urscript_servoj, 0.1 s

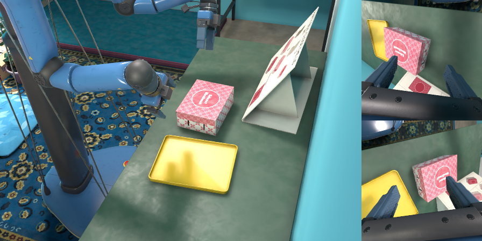R joints 8 -4 112 36 -105 10, 421 -137 176, 8 57 -82, 12 81 57, 94. L joints 15 8 99 35 -111 -11, 474 199 177, 3 -55 -83, 13 83 -55, 94. Torso joints 778. Base. Camera 764 -1058 956, -23 71 -66, 96 26 -5
servoj([0.1472, -0.0670, 1.9498, 0.6344, -1.8260, 0.1810]) # right
rq_move(1) # right
servoj([0.2690, 0.1393, 1.7211, 0.6166, -1.9310, -0.1859]) # left
rq_move(1) # left
set_torso([0.778])
set_base([0.000, 0.000, 0.0000])

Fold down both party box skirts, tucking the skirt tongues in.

halt
